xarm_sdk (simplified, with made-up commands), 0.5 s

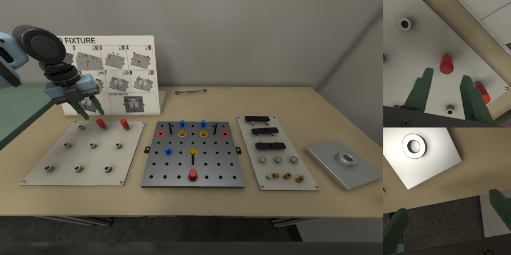R 322 -522 136, -1 1 -100, 0 -100 -1, 110. L 551 343 84, -1 -2 -100, 49 -87 1, 38. Base. Head 0 48. Camera 215 0 383, 67 0 -74, 0 -100 0
right.set_servo_cartesian([321.6, -522.0, 135.7, -179.7, 0.3, 0.2])
right.set_gripper_position(850)
left.set_servo_cartesian([551.0, 342.8, 84.3, 179.5, 0.9, 29.5])
left.set_gripper_position(292)
base.move(0.0, 0.0, 0.0)
head.move(-0.1, 48.0)

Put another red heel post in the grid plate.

right.set_servo_cartesian([321.5, -522.1, 135.3, -179.7, 0.3, 0.2])
left.set_servo_cartesian([553.1, 344.8, 76.1, 179.7, 0.3, 29.7])
base.move(0.0, -0.1, 0.0)
head.move(-0.3, 48.0)
